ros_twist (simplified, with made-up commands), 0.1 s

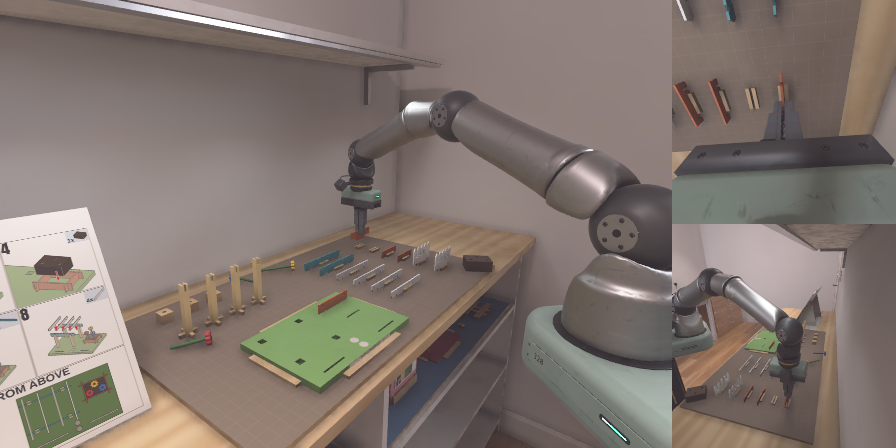R 275 -663 864, 0 0 -100, 67 -74 0, 2. Base. Camera 521 447 1202, -15 -95 -27, -99 15 0

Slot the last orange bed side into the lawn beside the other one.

twist: {linear: {x: 0.025, y: 0.106, z: 0.055}, angular: {x: 0.00, y: 0.00, z: 0.00}}
gripper: {position: 0.000}
cmd_vel: {linear: {x: 0.000, y: 0.000}, angular: {z: 0.00}}
